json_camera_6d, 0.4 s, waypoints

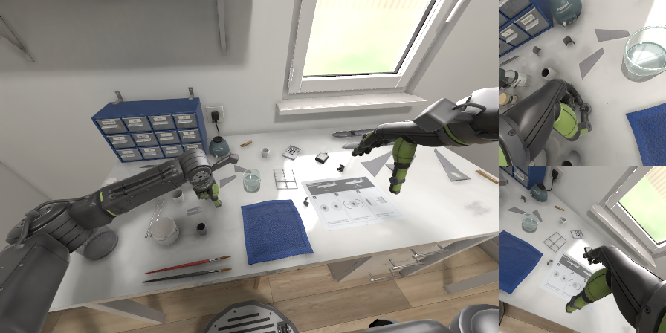R 276 3 368, 0 74 67, -15 -67 73, 96, tips 15 -12 123, 21 106 124, 4 106 125, -13 107 122, -28 104 102. L -114 128 586, 24 87 43, 38 32 -87, 8, tips 18 -30 107, 18 -62 108, 7 -44 67, -10 -41 60, -21 -41 54. Base. Camera 500, 0 -74 -68
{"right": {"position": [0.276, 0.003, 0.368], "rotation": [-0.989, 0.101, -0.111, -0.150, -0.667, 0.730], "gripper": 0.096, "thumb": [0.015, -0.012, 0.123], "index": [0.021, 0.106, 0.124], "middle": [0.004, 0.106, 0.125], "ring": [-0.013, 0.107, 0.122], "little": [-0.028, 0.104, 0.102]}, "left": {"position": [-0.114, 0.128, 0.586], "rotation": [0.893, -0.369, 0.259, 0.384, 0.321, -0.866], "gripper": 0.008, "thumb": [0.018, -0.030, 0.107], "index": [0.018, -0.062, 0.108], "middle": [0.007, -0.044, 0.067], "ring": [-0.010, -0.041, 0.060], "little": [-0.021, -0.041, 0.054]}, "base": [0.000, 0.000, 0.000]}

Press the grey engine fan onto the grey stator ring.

{"right": {"position": [0.276, 0.003, 0.368], "rotation": [-0.989, 0.101, -0.111, -0.150, -0.667, 0.730], "gripper": 0.096, "thumb": [0.015, -0.012, 0.123], "index": [0.021, 0.106, 0.124], "middle": [0.004, 0.106, 0.125], "ring": [-0.013, 0.107, 0.122], "little": [-0.028, 0.104, 0.102]}, "left": {"position": [-0.115, 0.132, 0.589], "rotation": [0.893, -0.369, 0.259, 0.384, 0.321, -0.866], "gripper": 0.000, "thumb": [0.017, -0.032, 0.105], "index": [0.018, -0.057, 0.106], "middle": [0.007, -0.044, 0.067], "ring": [-0.010, -0.041, 0.060], "little": [-0.021, -0.041, 0.054]}, "base": [0.000, 0.000, 0.000]}
